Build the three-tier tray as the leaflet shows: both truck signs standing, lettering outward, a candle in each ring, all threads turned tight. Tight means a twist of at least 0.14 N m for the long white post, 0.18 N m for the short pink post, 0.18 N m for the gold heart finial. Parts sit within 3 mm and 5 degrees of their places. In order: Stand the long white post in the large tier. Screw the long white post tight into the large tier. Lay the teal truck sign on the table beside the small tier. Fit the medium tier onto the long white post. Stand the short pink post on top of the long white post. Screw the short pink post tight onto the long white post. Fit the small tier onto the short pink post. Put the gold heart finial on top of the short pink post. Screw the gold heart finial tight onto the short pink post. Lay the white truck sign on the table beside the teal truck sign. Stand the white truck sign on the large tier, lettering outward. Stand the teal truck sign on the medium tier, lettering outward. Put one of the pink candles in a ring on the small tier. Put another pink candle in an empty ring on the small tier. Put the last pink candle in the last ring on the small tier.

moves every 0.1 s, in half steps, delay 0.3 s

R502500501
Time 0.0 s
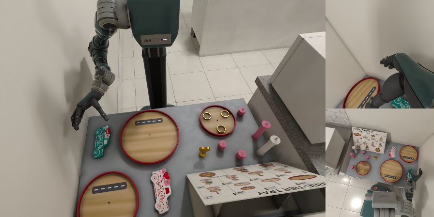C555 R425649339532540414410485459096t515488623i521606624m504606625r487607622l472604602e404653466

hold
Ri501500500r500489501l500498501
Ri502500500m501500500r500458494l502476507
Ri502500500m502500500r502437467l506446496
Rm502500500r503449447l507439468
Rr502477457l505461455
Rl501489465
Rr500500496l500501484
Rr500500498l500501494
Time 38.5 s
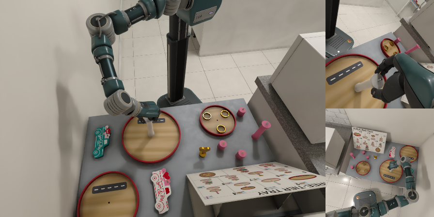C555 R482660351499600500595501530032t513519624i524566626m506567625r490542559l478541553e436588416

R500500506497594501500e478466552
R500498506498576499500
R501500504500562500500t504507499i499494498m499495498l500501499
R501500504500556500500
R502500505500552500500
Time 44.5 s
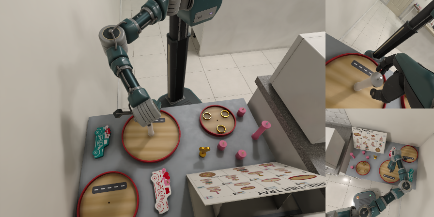C555 R482660351501600501499499600044t515517625i524576626m506576625r490540566l479539560e453595397

Ri500494500m500495500
Rt500505500i500498500m500495500
Rt500499500m500495500
Rt500499500m500495500
Rt500505499i499496499m500499499
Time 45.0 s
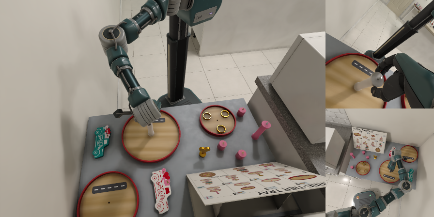C555 R482660351500600500499500600034t515522625i524571626m506570625r490540566l479539560e453595397

Rt500508499i499494499m500498499r500500497l500500497
R499500502500514500500i499495499
R501500504500538500500t500506499r500500497
R500500506500566500500t501505499m500497499r500500497l501501498e479490518
R499500508500588500500l501501498
R500498506500600500500t503507499r500501498l500501498
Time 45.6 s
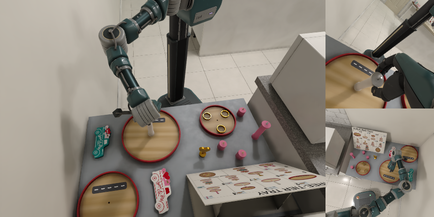C555 R482661351500600500516500599032t514522625i524570626m507569625r490540563l479539557e453595398

R500498506500606500500t503509498r500501498l500500498
R500498506498608499500r499501498l500500498
R500498506498608499500r499501498
R500498506501606498500t504509499r499501498l500501498
R501498504501606498500
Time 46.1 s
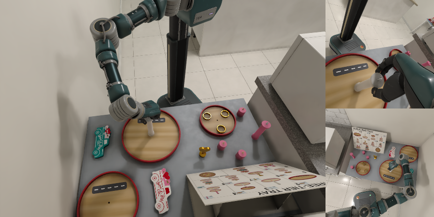C555 R482661351500600500583500556032t513521624i523569625m506568625r490541560l479540554e441591409

R501498503498606499500
R502498505498604499500
R502498505498594499500
R504498506498576499500
R505500504500562500500
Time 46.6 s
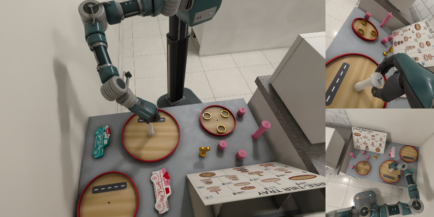C555 R481661351499600500594501466032t514522624i524569625m507568625r490542558l478541552e430582427

R505498504500558500500
R505498504498554499500
R505498504498552499500
R507498505501550498500
R508498503500548500500
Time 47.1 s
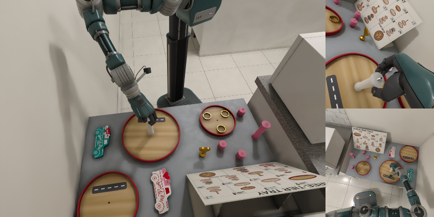C555 R481661351499600500559501419032t514522624i524570626m507568625r490542558l478541552e429574432

R508500503500552500500t504509498m499498499
R506500502498566499500
R506498502498578499500
R504498499497588501500
R505498498499598502500
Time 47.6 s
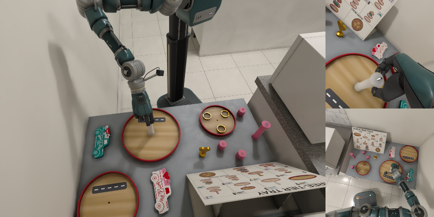C555 R481661352500600501514501401032t514522624i523570626m506568625r490542558l478541552e429575432

R503498497499606502500
R503498497500608500500
R503498499499608502500
R500498500501606503500
R500496500501576503500
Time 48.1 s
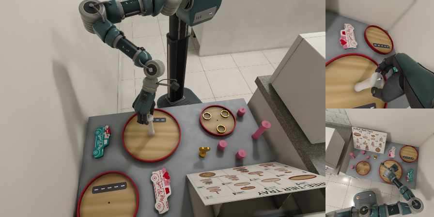C555 R481661351501600500427501432032t515522624i523569625m506568625r490542558l478541552e434586419

R500496500499536502500
hold
hold
R499498502500496500500t502508499m500499500
R499498502500490500500t501504500i500498500
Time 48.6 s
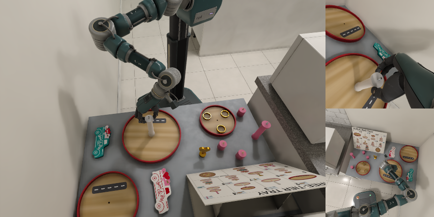C555 R481661351500600500405500470032t515522624i523569625m505568625r490542558l478541552e442594409

R499496502499472502500t499500500i500501500m500501500
R501498503499452502500t499499500
R501498503500426500500t499499500i500502500m500502500
R501498503500406500500t500498500i500503500m500503500
R501496503500396500500t500496500i500504500m500504500
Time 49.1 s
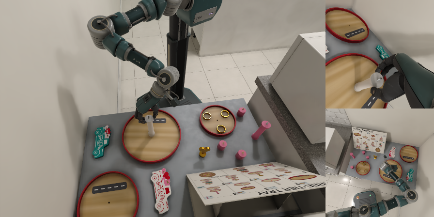C555 R481661351500600500412500452035t515520625i524570626m505568625r490542558l478541552e439592412

R503498503500394500500i500505500m500505500r500500501l500499501
R505498504498394499500t500499500m500505501r500500503l501498503e473452565
R505500504498398499500r500500504l501498503
R503498503498416499500r500500504l501498503
R499498502498434499500m501501500r500500503l500500504
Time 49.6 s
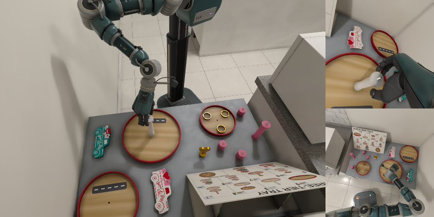C555 R481661351499600501481501402044t515516625i524576626m506574625r490542559l478540553e430579427

R502498501499444497500
R501498503501448498500r500500502l500500503
R501498503500452500500
R502498501497454501500
R502498501497454501500r500499501e497524497
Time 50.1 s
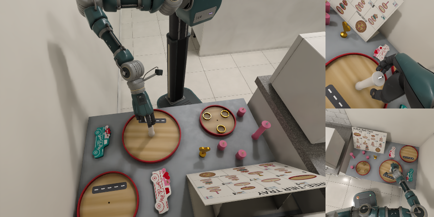C555 R481661351500600501541501409045t515517625i524577626m506576625r490542564l478539558e430572432

R503500503500452500500e494538500
R505500504500448500500
R504500506500436500500r500499501
R505498504500424500500
R504498501500412500500
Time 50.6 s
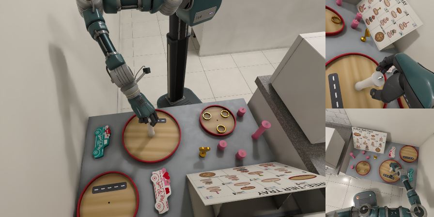C555 R481661351500600500575500434045t515517625i524577626m507576625r490541565l478539559e429577431

R504498501500402500500
R503498503500396500500
R501500504500392500500
R501500504499392502500e550536422
R501500504499394502500
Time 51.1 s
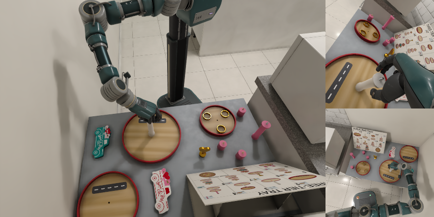C555 R482661351500600500600500507045t515517625i524577626m507576625r490540566l478539559e434587419

R501498503499394502500
R499500504501394503500e556518441
R499498504499392504500
R499498504499392504500
R499500504499420504500
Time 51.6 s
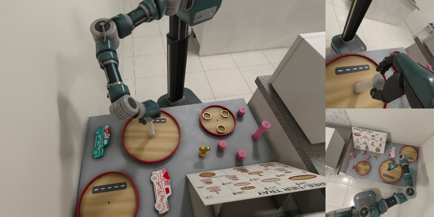C555 R482661352502600500552499586045t515517625i524577626m507576625r490540566l478539559e447594402

R499500502501462503500
R499500504499490502500
hold
hold
hold
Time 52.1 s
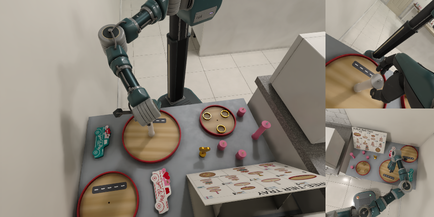C555 R482661352501600500499500600045t515517625i524577626m507576625r490540566l478539559e453595397

R504500501
R506498500t500501500
R504498501
hold
hold
hold
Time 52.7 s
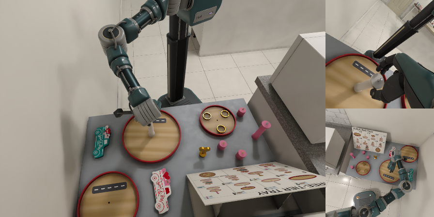C555 R482661351500600500499500600045t515517625i524577626m507576625r490540566l478539559e453595397

Rt500503500i500496500m500497500
Rt500505500i500494500m500495500
Rt500505500i500494500m500495500
Rt500500499i500494500m500495500
Rt500499500i500494500m500495500
Ri500494500m500495500
Ri500499500m500495500
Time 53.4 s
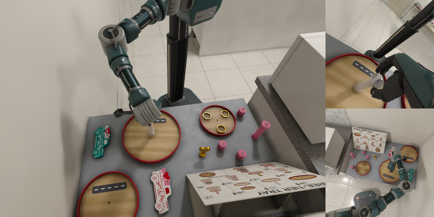C555 R482661351500600500499500600036t515519625i524570626m506571625r490540566l478539559e453595397

Rm500495500
Rt500504499i500496499m500499499
Rt500508499i499493499m500498499r500500499l501501499
R501500503500504500500i499494499r500500497l501500497
R501498503500524500500m500497499
R501498503500550500500t501506499r500500497l500500497
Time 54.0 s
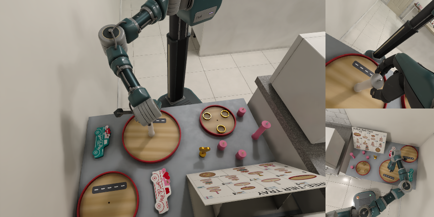C555 R482661352500600500499500600033t515519624i524567626m507566625r490540566l479539559e453595397

R501500503500578500500r500500497
R501500503500596500500l500501498
R501498503498606499500t502508499r500501498
R501498503498608499500r500501498l500501498
R499498502498606499500t503509499i499494499m499497499r500501498
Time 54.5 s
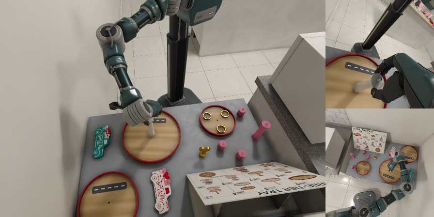C555 R483661351500600500548500588033t514519624i524566626m507566625r490540561l479539555e448594401

R499498502501606498500r500501498l500501498
R499498504501606498500
R499500504498608499500r500501498
R498500506498606499500e461468571
R498500506498602499500
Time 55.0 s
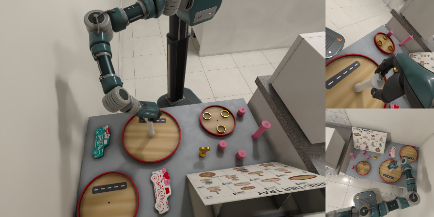C555 R483661351500600501599500512032t514519624i524566626m506566625r490541559l478541553e435587417

R499500504498586499500t502507499m500495498
R501500504500568500500
R501500504500558500500
R500500506499554502500e502466505
R500500506499552502500
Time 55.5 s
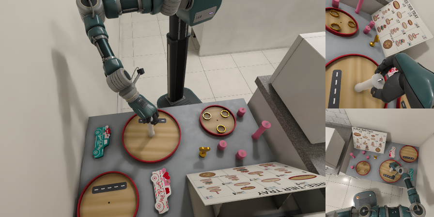C555 R482661350500600500577500436032t515520624i524566626m506567625r490542557l478541552e429579431

R502500507500550500500
R502500507500550500500
R502500507500550500500
R502500505499560502500
R502500505499572502500
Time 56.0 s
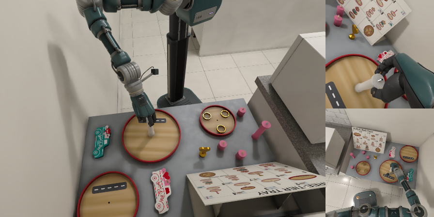C555 R482661350500600501540500408032t515520624i524566626m506567625r490542557l478541552e429573432

R503498503499582502500
R501498503500594500500
R501498504500602500500
R501498503499606502500
R503500503501606503500
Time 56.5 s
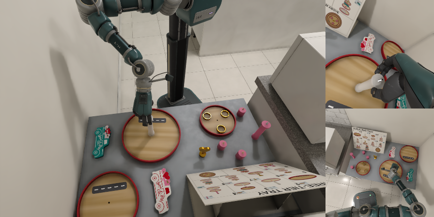C555 R481661351501600500475501403032t515520624i524566626m506567625r490542557l478541552e431580426

R503498503502608501500
R502498505502594501500
R505498504501556503500
R505498504
hold
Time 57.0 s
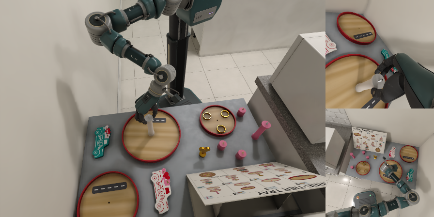C555 R481661351501600500408501461032t514520624i524566626m506567625r490542557l478541552e440593410

R503498503500500500500
hold
Rt501505500i500496499m500496499
R503498503500494500500t500501500i500499500m500499500
R503498503500486500500t500499500i500501500m500501500
R503498503499468502500t500498500i500502500m500501500
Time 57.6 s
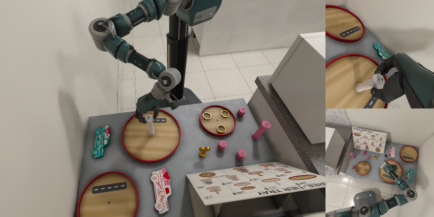C555 R481661351500600500405500470032t515520624i524566626m506567625r490542557l478541552e442594408

R504500501499446502500t500498500i500502500m500502500
R504498501500422500500t500497500i499502500m500502500
R503498503500404500500t500495499i499507499m500507499r500500502l500500502
R501498504500396500500t500497500i500509499m500508499l500500503
R501498504500394500500t500501500i500506499m500505500r500498506l500500503e462448574
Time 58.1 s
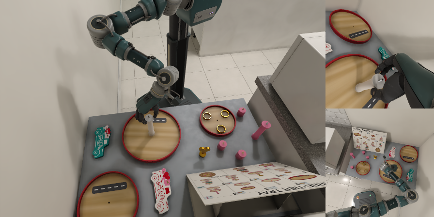C555 R482661350500600500417500444037t515517625i524569627m506570626r490542557l478541552e437590414

R501498503498394499500r500499505l500500503
R503498503498400499500r500500504l501498503
R501498504498420499500m501499500r500500502l501498503
R502498501499438497500t500501500r500500502l501499503
R502498501501446498500
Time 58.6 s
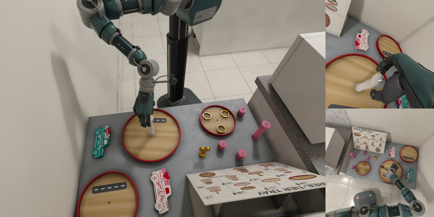C555 R482661351500600501494501400046t515516624i523577625m506577626r490541563l478541556e429577430

R500498500500448500500r500500501l500500501
R499498502498450499500
R501500503498452499500
R501500503499452502500
R503500503499452502500e494538498
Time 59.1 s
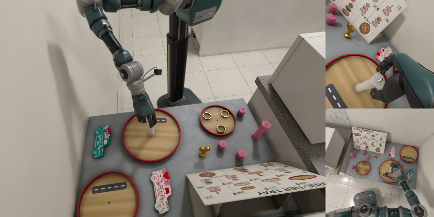C555 R482661351500600501547501412045t515517624i523576625m507576626r490541566l479539560e430572431

R505498504500442500500
R505498504500428500500
R503500503500416500500
R506498502500404500500
R503498503500396500500
